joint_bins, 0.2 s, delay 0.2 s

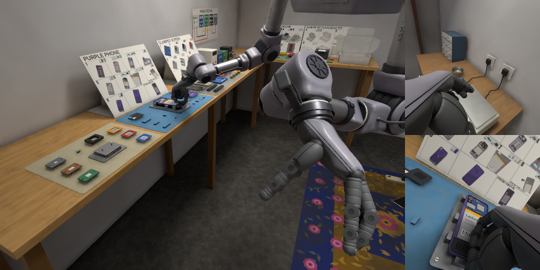R joints -17 27 97 -5 -62 70, 359 -489 26, 0 8 -100, 57 -82 -6, 0, tips 16 38 107, 21 53 108, 5 44 74, -11 40 66, -27 37 59. L joints -9 3 116 -46 -91 126, 386 429 206, 60 28 -75, 47 -88 5, 96, tips 15 12 123, 26 -105 124, 5 -106 125, -16 -106 122, -40 -102 103. Torso joints 782. Base. Camera 586 612 457, -26 -84 -48, -95 30 -1

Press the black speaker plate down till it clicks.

128 126 125 126 131 128 0 128 132 126 128 123 125 128 128 126 128 128 127 128 129 127 128 128 128 128 128 128 255 128 128 128 128 128 128 128 128 128 128 128 128 128 128 128 128 128 128 128
